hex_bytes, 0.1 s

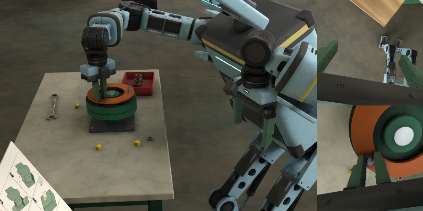R -212 686 1482, 0 100 0, 76 0 65, 16. L 216 567 1020, 0 100 0, -43 0 90, 110. Base. Camera 817, -1 44 90, 100 2 0

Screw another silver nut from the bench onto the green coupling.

7FF80080080080BA70EDB800800800800800800000800800800
